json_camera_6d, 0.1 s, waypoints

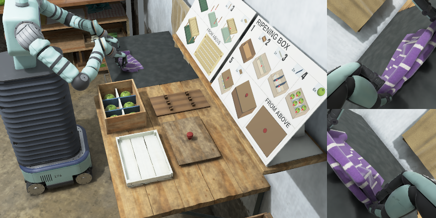R -241 -255 2062, 8 75 66, 90 -34 28, 1, tips 15 26 104, 18 40 105, 3 39 105. L -302 -361 2192, 9 76 64, -98 18 -8, 2, tips 13 -31 104, 17 -46 105, 3 -45 106. Base. Camera 1149, 0 -78 -63
{"right": {"position": [-0.241, -0.255, 2.062], "rotation": [-0.428, -0.573, 0.699, 0.901, -0.336, 0.276], "gripper": 0.001, "thumb": [0.015, 0.026, 0.104], "index": [0.018, 0.040, 0.105], "middle": [0.003, 0.039, 0.105]}, "left": {"position": [-0.302, -0.361, 2.192], "rotation": [0.175, 0.622, -0.763, -0.981, 0.179, -0.078], "gripper": 0.002, "thumb": [0.013, -0.031, 0.104], "index": [0.017, -0.046, 0.105], "middle": [0.003, -0.045, 0.106]}, "base": [0.000, 0.000, 0.000]}

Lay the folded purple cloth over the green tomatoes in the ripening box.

{"right": {"position": [-0.241, -0.255, 2.061], "rotation": [-0.428, -0.572, 0.700, 0.901, -0.335, 0.277], "gripper": 0.000, "thumb": [0.015, 0.045, 0.097], "index": [0.016, 0.026, 0.097], "middle": [0.004, 0.034, 0.102]}, "left": {"position": [-0.302, -0.362, 2.191], "rotation": [0.175, 0.622, -0.763, -0.981, 0.179, -0.079], "gripper": 0.000, "thumb": [0.015, -0.049, 0.097], "index": [0.017, -0.033, 0.100], "middle": [0.004, -0.035, 0.101]}, "base": [0.000, 0.000, -0.001]}
